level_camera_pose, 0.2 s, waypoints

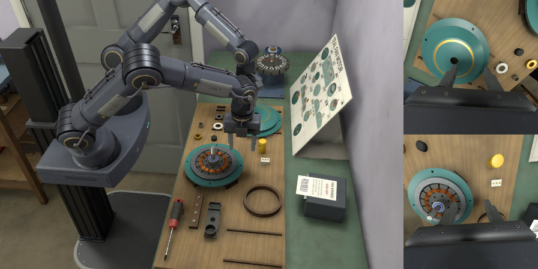R 77 847 896, 0 100 0, 99 0 -15, 60. L 108 861 1127, -1 100 -1, -94 -1 -34, 60. Base. Camera 958, -4 66 75, 100 6 0
R519712474500600500599500485060 L527715532499600499406499466060 B500500500

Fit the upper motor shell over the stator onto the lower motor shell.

R525713487500600500599500485060 L533718544500600500401500488060
